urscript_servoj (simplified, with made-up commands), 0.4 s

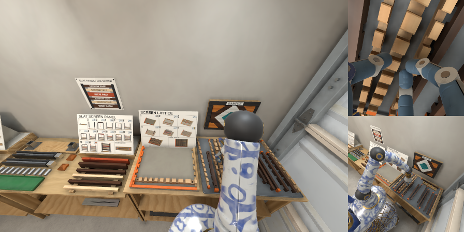R joints 3 33 -23 109 19 41 63, 470 -157 59, -1 0 -100, -17 -99 0, 14, tips 0 -28 147, 7 4 147, -7 4 147. Torso joints 508. Base. Camera 28 154 748, 80 3 -60, 4 -100 0
servoj([0.0454, 0.5816, -0.4008, 1.9054, 0.3272, 0.7235, 1.1042])
rq_move(230)
set_thumb([0.000, -0.028, 0.147])
set_index([0.007, 0.004, 0.147])
set_middle([-0.007, 0.004, 0.147])
set_torso([0.508])
set_base([0.000, 0.000, 0.0000])

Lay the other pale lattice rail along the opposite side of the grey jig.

servoj([0.0767, 0.6138, -0.3608, 1.8616, 0.3154, 0.7206, 1.0034])
rq_move(232)
set_thumb([0.000, -0.029, 0.146])
